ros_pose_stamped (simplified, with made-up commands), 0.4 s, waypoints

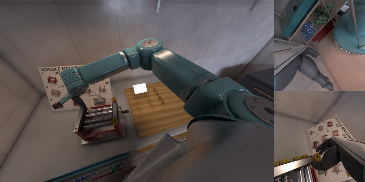R 551 -28 970, -1 -1 -100, 99 17 -1, 35, tips 15 22 124, 24 72 126, 6 72 125. L 25 337 610, -38 27 -89, -88 21 43, 96, tips 15 12 123, 21 -106 124, 4 -106 125. Base. Head -41 45. Camera 133 -54 1357, 54 -47 -70, -66 -75 0
right_pose: {position: {x: 0.5513, y: -0.0284, z: 0.9702}, orientation: {x: 0.646, y: 0.763, z: -0.005, w: 0.001}}
right_gripper: {position: 0.0350}
right_thumb: {thumb_x: 0.0150, thumb_y: 0.0218, thumb_z: 0.1245}
right_index: {index_x: 0.0239, index_y: 0.0716, index_z: 0.1256}
right_middle: {middle_x: 0.0061, middle_y: 0.0719, middle_z: 0.1252}
left_pose: {position: {x: 0.0249, y: 0.3367, z: 0.6099}, orientation: {x: 0.588, y: -0.773, z: -0.227, w: 0.071}}
left_gripper: {position: 0.0960}
left_thumb: {thumb_x: 0.0152, thumb_y: 0.0120, thumb_z: 0.1231}
left_index: {index_x: 0.0212, index_y: -0.1057, index_z: 0.1242}
left_middle: {middle_x: 0.0041, middle_y: -0.1062, middle_z: 0.1253}
base: {forward: 0.0000, left: 0.0000, turn_left: 0.000}
head: {pan: -0.720, tilt: 0.778}

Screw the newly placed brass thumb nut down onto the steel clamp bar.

right_pose: {position: {x: 0.5528, y: -0.0291, z: 0.9714}, orientation: {x: 0.389, y: 0.921, z: -0.001, w: 0.001}}
right_gripper: {position: 0.0231}
right_thumb: {thumb_x: 0.0150, thumb_y: 0.0298, thumb_z: 0.1245}
right_index: {index_x: 0.0239, index_y: 0.0636, index_z: 0.1256}
right_middle: {middle_x: 0.0061, middle_y: 0.0649, middle_z: 0.1252}
left_pose: {position: {x: 0.0252, y: 0.3364, z: 0.6099}, orientation: {x: 0.586, y: -0.776, z: -0.221, w: 0.069}}
left_thumb: {thumb_x: 0.0151, thumb_y: 0.0120, thumb_z: 0.1231}
base: {forward: 0.0001, left: 0.0001, turn_left: 0.000}
head: {pan: -0.718, tilt: 0.777}
